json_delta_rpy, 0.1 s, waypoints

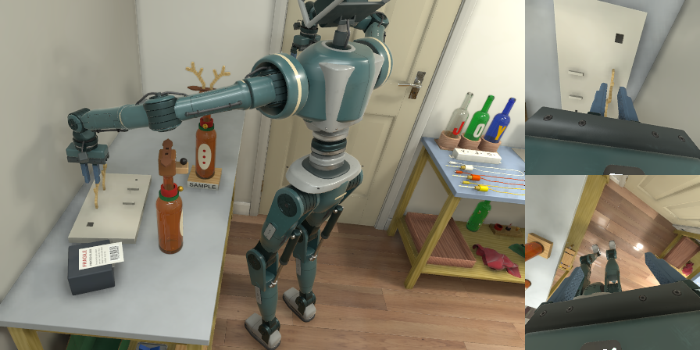R 326 -200 407, 0 0 -100, 0 -100 0, 110. L 389 652 142, -3 2 -100, 63 78 -1, 20. Base. Camera -658 946 926, 57 -58 -58, -65 -75 11

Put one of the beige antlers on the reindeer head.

{"right": {"position": {"x": -0.4, "y": -0.1, "z": 0.1}}, "left": {"position": {"x": 2.0, "y": 0.7, "z": -7.5}, "rotation": {"roll": 0.2, "pitch": -0.3, "yaw": 2.2}}, "base": {"forward": -0.2, "left": 0.0, "turn_left": 0.0}}
